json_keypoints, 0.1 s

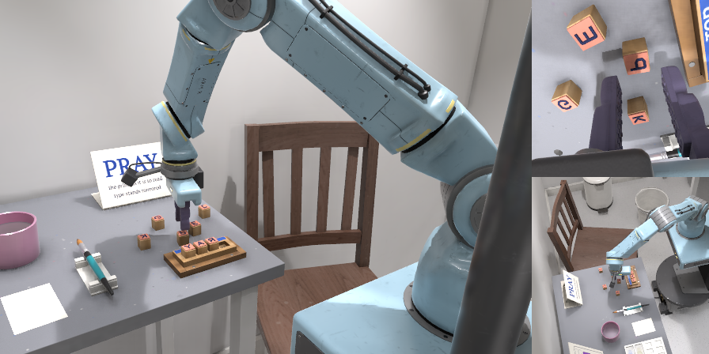R 546 206 854, 0 0 -100, -98 20 0, 29. Camera -230 563 1281, 75 -54 -37, -57 -82 4
{"arm": {"points": [546.3, 206.1, 974.3, 570.4, 201.4, 854.3, 522.4, 211.2, 854.3]}}

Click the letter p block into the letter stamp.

{"arm": {"points": [546.0, 206.4, 960.2, 570.1, 201.9, 840.2, 522.0, 211.3, 840.2]}}
